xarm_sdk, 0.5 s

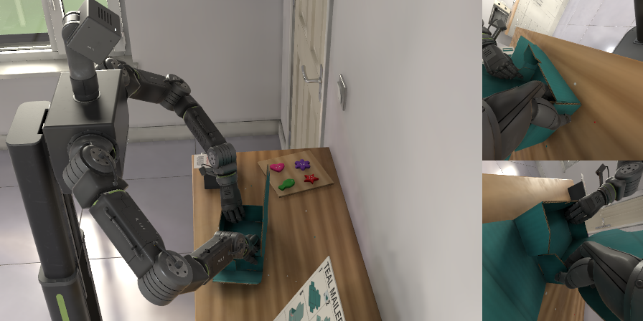R 457 -115 44, 46 -2 -89, 4 100 0, 0, tips 13 36 104, 14 45 105, 5 38 53, -9 36 47, -18 35 43. L 410 108 21, 28 17 -95, 9 97 21, 7, tips 12 -34 104, 18 -52 104, 4 -55 104, -11 -53 101, -23 -53 92. Base. Camera 363 -1424 1397, 4 80 -60, 100 -6 -2
right.set_servo_cartesian([457.4, -115.2, 43.9, 179.9, 27.5, 177.4])
right.set_gripper_position(0)
right.move_thumb(12.8, 36.4, 103.9)
right.move_index(13.8, 45.2, 104.9)
right.move_middle(5.5, 37.9, 53.0)
right.move_ring(-8.8, 35.6, 46.9)
right.move_little(-18.2, 35.2, 42.8)
left.set_servo_cartesian([409.7, 107.7, 20.7, 167.7, 14.6, 171.4])
left.set_gripper_position(75)
left.move_thumb(12.2, -33.7, 104.3)
left.move_index(18.0, -51.9, 104.4)
left.move_middle(3.7, -54.8, 104.4)
left.move_ring(-10.7, -52.6, 100.6)
left.move_little(-23.0, -53.1, 91.9)
base.move(0.0, 0.0, 0.0)

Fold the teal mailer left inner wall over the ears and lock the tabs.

right.set_servo_cartesian([451.1, -110.6, 26.1, 179.9, 27.8, 177.5])
right.move_thumb(18.7, 70.4, 80.9)
right.move_index(21.0, 12.2, 81.9)
right.move_middle(5.5, 37.9, 52.9)
right.move_ring(-8.8, 36.6, 46.9)
right.move_little(-17.9, 35.2, 42.8)
left.set_servo_cartesian([410.4, 107.1, 20.0, 167.7, 14.6, 171.4])
left.set_gripper_position(0)
left.move_thumb(15.8, -47.1, 99.0)
left.move_index(17.2, -44.8, 102.6)
left.move_middle(3.5, -54.4, 104.3)
left.move_ring(-10.7, -54.0, 101.1)
left.move_little(-23.0, -51.6, 91.9)
base.move(-0.2, 0.1, 0.0)
